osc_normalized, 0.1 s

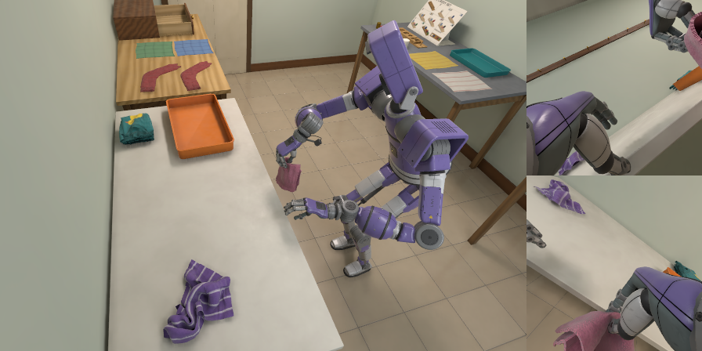R 519 -74 97, -4 0 -100, 100 0 -4, 3, tips 8 31 124, 21 47 124, 9 51 127, -13 48 122. L 557 137 36, 75 -22 -62, -59 17 -79, 59, tips 15 -10 125, 21 -84 126, 4 -83 126, -13 -85 122. Base. Camera 940 838 1034, -23 -66 -71, -96 28 5

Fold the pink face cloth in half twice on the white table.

[0.005, 0.002, -0.004, 0.005, 0.008, 0.001, 1.00, 0.000, 0.000, 0.000, 0.000, 0.000, 0.000, 0.000, 0.000, 0.000, 0.000, 0.000, 0.000, 0.000, 0.000, 0.000, 0.000, 0.000, 0.000, -0.23, 0.000, 0.000, 0.000, 0.000, 0.000, 0.000, 0.000, 0.000, 0.000, 0.000, 0.000, 0.000, 0.000, 0.000, 0.000]
